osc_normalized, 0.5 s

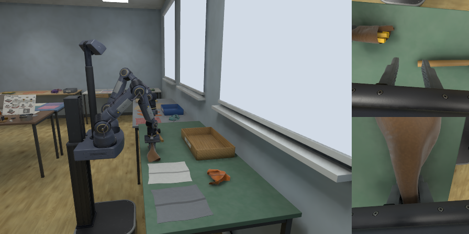R 394 -83 33, 0 15 -99, -100 -2 0, 22. L 411 106 192, -1 0 -100, 0 100 0, 41. Base. Camera 312 -1622 688, 17 95 -25, 99 -17 0

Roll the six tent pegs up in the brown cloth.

[0.012, 0.016, 0.054, -0.001, 0.001, -0.014, 0.81, 0.000, 0.000, 0.000, 0.000, 0.000, 0.000, 0.25, 0.000, 0.000, 0.000]
